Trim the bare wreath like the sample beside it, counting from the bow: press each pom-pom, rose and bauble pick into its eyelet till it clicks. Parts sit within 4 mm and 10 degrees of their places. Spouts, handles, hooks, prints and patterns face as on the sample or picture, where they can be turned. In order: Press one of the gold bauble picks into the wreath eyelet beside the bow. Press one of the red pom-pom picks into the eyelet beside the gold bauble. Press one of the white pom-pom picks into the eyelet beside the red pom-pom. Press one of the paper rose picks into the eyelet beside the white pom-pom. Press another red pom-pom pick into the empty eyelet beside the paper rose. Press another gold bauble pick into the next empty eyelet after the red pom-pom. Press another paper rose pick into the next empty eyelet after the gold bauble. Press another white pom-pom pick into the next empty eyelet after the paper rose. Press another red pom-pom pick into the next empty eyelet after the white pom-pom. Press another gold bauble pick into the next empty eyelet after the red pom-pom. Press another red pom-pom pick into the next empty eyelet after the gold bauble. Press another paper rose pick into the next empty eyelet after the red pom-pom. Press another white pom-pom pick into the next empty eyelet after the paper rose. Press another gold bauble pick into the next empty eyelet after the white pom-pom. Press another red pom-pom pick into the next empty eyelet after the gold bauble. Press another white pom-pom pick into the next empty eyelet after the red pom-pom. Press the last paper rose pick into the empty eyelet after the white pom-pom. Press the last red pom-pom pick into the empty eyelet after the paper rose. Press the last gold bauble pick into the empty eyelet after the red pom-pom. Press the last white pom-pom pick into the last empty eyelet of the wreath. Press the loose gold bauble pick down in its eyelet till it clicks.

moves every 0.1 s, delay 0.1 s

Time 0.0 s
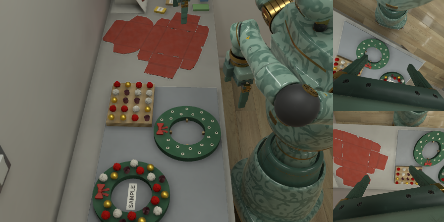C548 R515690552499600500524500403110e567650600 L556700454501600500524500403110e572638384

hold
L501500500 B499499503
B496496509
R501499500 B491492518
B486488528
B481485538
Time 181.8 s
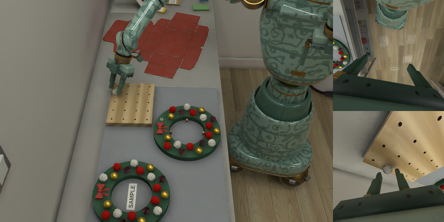C548 R449761519472590466576499435037e509679584 L633700486501600501596500472110e701638465

R501506500
hold
R500500501
R500500501500500500494
hold
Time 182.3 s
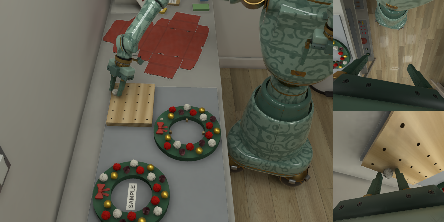C548 R449763519472590466576499435031e509680584 L633700486501600500596500472110e701638465

R500499500500500500494
hold
R500499500500500500494
hold
R501499500500500500494
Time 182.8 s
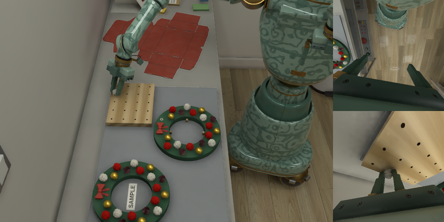C548 R449763519472590466576499435021e509680584 L633700486501600500596500472110e701638465

hold
R500496501500500500494
R500490501
R501481499500500500494
R503473498
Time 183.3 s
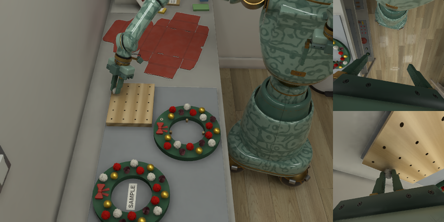C548 R449759519472590466576499435018e509678585 L633700486501600501596499472110e701638465

R511471492
R523475483
R534483476
R538492473
R540498471
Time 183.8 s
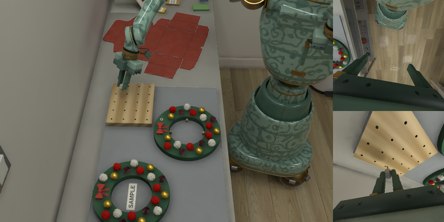C548 R462748510472590467576499435018e510674588 L633700486501600501596499472110e701638465

R541501470
R540500471
R541500471
R540500471
R540501471
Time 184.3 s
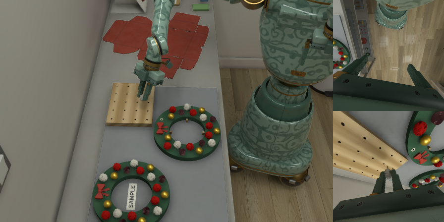C548 R483749494472590466576499435018e509680582 L633700486501600500596499472110e701638465

R536505474e498515480
R531510479e499513480
R522514485e499509483
R512515492e500508489
R505511497
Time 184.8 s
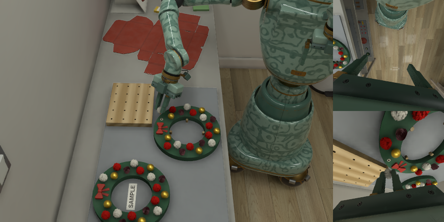C548 R497754484472590466576499435018e508686573 L633700486501600501596499472110e701638465

R502505500
hold
hold
hold
R500503501
R500506501
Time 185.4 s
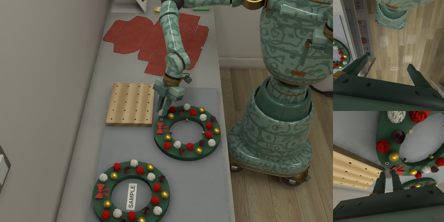C548 R498756484473590466576499435018e508687572 L633700486501600501596500472110e701638465

R501509500
R501510500
R500512501
R500514501
R501515500
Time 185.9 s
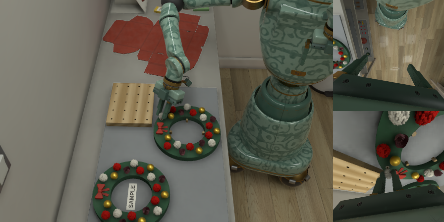C548 R498761484473590466576499435018e508689571 L633700486501600501596500472110e701638465

R501514500
R500515501
R500516501
R500507501
R500497501
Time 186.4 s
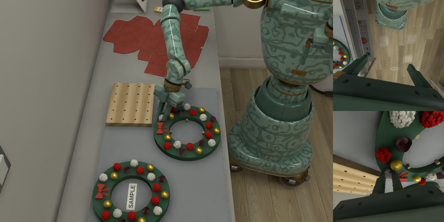C548 R498763484471589465576499435018e509690571 L634699487500600500596500472110e701638465

R501494500
hold
hold
hold
hold
